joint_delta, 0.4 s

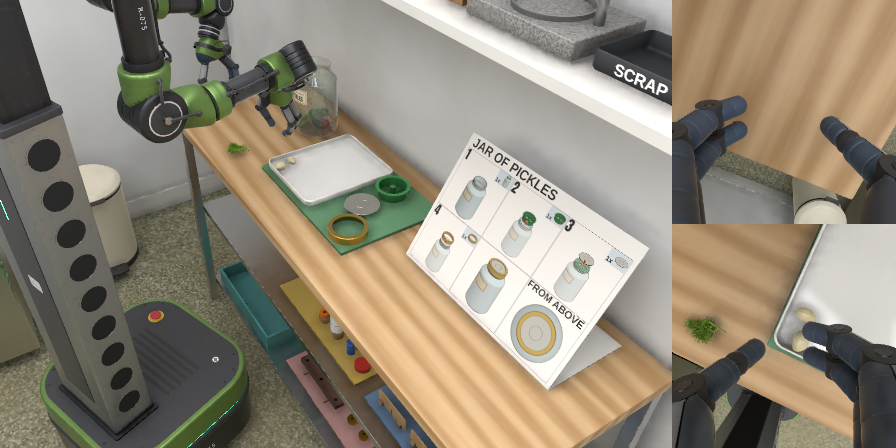R joints 9 -9 103 48 -95 71, 443 -170 130, 23 14 -96, 16 -98 -11, 30, tips 0 -24 145, 12 23 147, -12 23 147. L joints 0 30 45 12 -113 -8, 559 165 78, 3 -27 -96, -100 3 -4, 60, tips 0 39 145, 12 -38 147, -12 -38 147. Torso joints 767. Base. Camera -541 -1151 934, 60 49 -63, 63 -78 -1

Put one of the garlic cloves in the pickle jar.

R450526409418555644501t500500500i500500500m500500500 L500500500500500500501t500500500i500500500m500500500 B500500500
